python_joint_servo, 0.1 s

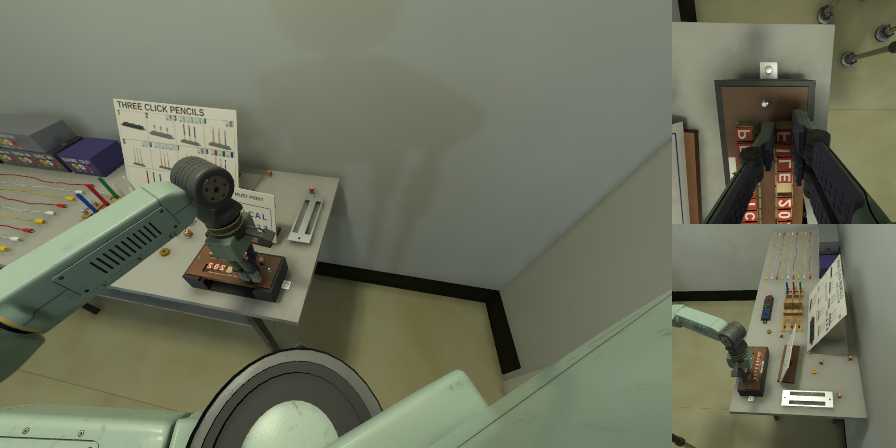R joints -72 96 80 131 74 94 65, 564 27 864, -7 -4 -100, -82 57 3, 15. Torso joints 617. Base. Camera 227 -32 1344, 61 -27 -75, -41 -91 0
arm.servo_j([-1.254, 1.670, 1.393, 2.279, 1.297, 1.640, 1.128])
arm.gripper.move(0.015)
torso.move(0.617)
base.move(0.000, 0.000, 0.000)

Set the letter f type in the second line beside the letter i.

arm.servo_j([-1.262, 1.679, 1.395, 2.318, 1.344, 1.624, 1.103])
arm.gripper.move(0.000)
